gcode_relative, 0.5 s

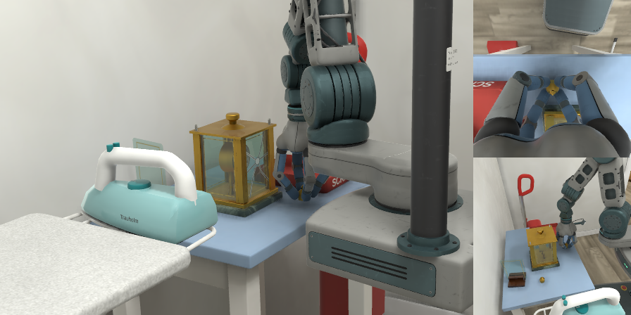R 414 -134 35, -1 1 -100, 60 80 0, 19, tips 0 -18 156, 19 0 157, 0 19 157, -19 0 157. Base. Camera -613 1124 560, 67 -69 -26, -72 -69 -4

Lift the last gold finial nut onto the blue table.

G91 G1 X-0.2 Y0.3 Z-15.7 A0.0 B0.0 C0.0 S4.2
M100 (thumb) 0.0 -2.2 1.7
M100 (index) 4.3 0.0 3.7
M100 (middle) 0.0 4.0 3.0
M100 (ring) -3.6 0.0 2.7
